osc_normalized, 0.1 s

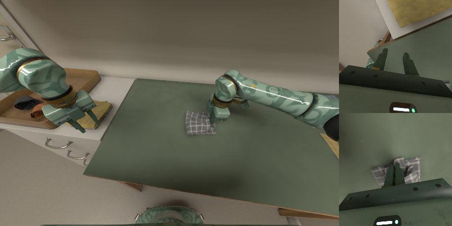R 509 -199 818, 0 1 -100, -100 2 0, 3. L 423 292 911, -1 -1 -100, 72 -69 0, 40. Base. Head 0 50. Camera 193 0 1254, 64 0 -77, 0 -100 0

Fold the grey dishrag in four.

[0.000, 0.000, 0.004, 0.000, 0.000, 0.000, 0.67, 0.000, 0.000, 0.000, 0.000, 0.000, 0.000, 0.27, 0.000, 0.000, 0.000, 0.000, 0.000]
